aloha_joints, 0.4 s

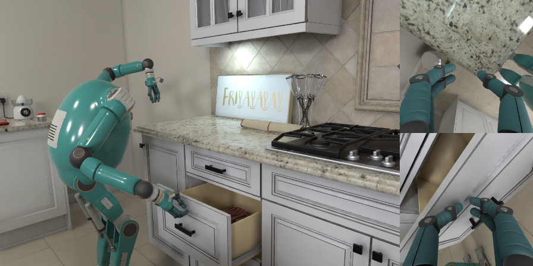R joints -29 13 39 99 -78 45 -126, 164 -532 644, 80 2 -60, -41 -70 -58, 13, tips 0 -15 146, 12 14 147, -12 14 147. L joints 121 80 -73 111 -66 90 -84, 453 198 1067, 7 -13 -99, -82 -58 2, 40, tips 0 29 145, 12 -28 147, -12 -28 146. Torso joints 421. Base. Camera -569 -1666 1242, 58 79 -19, 80 -60 -3
[2.119, 1.403, -1.277, 1.937, -1.155, 1.578, -1.474, 0.32, 0.000, 0.029, 0.145, 0.012, -0.028, 0.147, -0.012, -0.028, 0.146, -0.514, 0.234, 0.676, 1.720, -1.357, 0.788, -2.197, 0.10, 0.000, -0.015, 0.146, 0.012, 0.014, 0.147, -0.012, 0.014, 0.147, 0.421, 0.000, 0.000, 0.000]

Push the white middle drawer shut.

[2.119, 1.402, -1.278, 1.935, -1.155, 1.577, -1.475, 0.32, 0.000, 0.029, 0.145, 0.012, -0.028, 0.146, -0.012, -0.028, 0.146, -0.449, 0.300, 0.611, 1.743, -1.465, 0.700, -2.046, 0.12, 0.000, -0.017, 0.147, 0.012, 0.014, 0.146, -0.012, 0.014, 0.146, 0.421, 0.000, 0.000, 0.000]
